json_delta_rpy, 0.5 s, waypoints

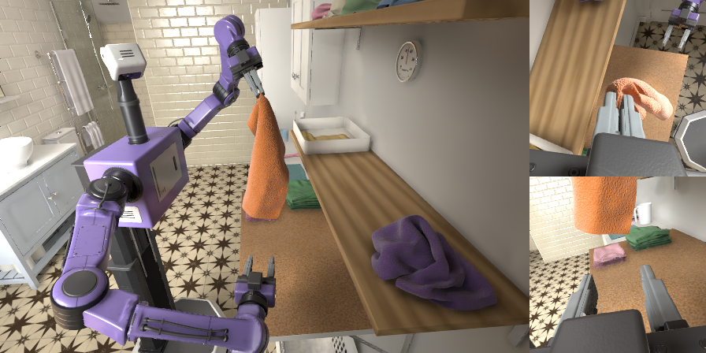R 501 -280 1089, 0 100 -3, 100 0 0, 49. L 474 -6 1490, 46 -45 -77, -89 -28 -37, 6. Base. Camera 597 -817 1647, -12 87 -47, 99 12 -3

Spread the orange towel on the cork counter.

{"right": {"position": {"x": 0.1, "y": 0.0, "z": 0.0}}, "left": {"position": {"x": -0.1, "y": 0.0, "z": 0.1}, "rotation": {"roll": 0.0, "pitch": 0.0, "yaw": -0.2}, "grip": 0.05}, "base": {"forward": 0.1, "left": 0.0, "turn_left": 0.0}}
